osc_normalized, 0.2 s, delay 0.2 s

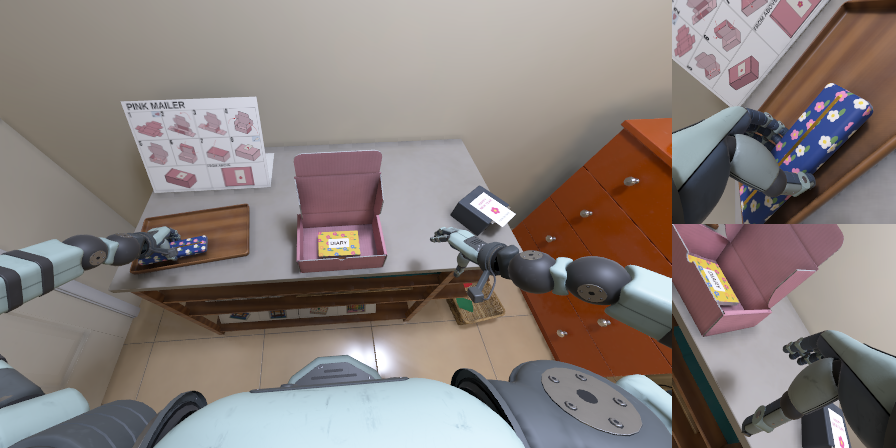R 381 -291 949, 16 7 -98, 93 33 17, 81, tips 13 -11 103, 18 87 105, 3 89 106, -11 90 102. L 512 450 839, 0 0 -100, -99 -15 0, 49, tips 13 -8 104, 18 -70 105, 3 -70 105, -10 -70 102. Base. Head -4 56. Camera 125 -4 1495, 56 -4 -83, -7 -100 0

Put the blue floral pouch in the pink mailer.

[-0.002, 0.001, 0.001, 0.000, 0.000, 0.000, -1.00, 0.000, 0.000, 0.000, 0.000, 0.000, 0.000, 0.000, 0.000, 0.000, 0.000, 0.000, 0.000, -0.051, -0.194, 0.152, 0.013, -0.004, -0.021, 0.14, 0.000, 0.000, 0.000, 0.000, 0.000, 0.000, 0.000, 0.000, 0.000, 0.000, 0.000, 0.000, 0.000, 0.000, 0.000, 0.000, 0.000]
